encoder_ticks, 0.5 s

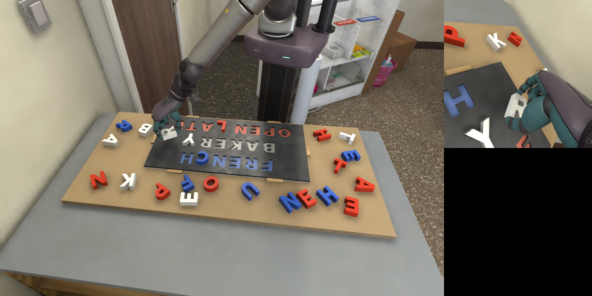R joints -17 60 -40 102 -60 -13 103, 578 -162 76, -1 0 -100, 80 -61 -1, 30, tips 15 15 124, 15 75 126, 6 45 63, -10 43 56, -22 42 51. Torso joints 778. Base. Camera 1062 348 682, -60 -36 -71, -50 86 -2
1860,2733,1589,3208,1360,1899,3225,30,15,15,124,15,75,126,6,45,63,-10,43,56,-22,42,51,778,0,0,2048

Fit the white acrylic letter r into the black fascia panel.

1758,2774,1473,3309,1459,1617,2973,14,15,29,122,16,61,123,6,45,63,-11,43,56,-21,42,51,777,0,0,2048
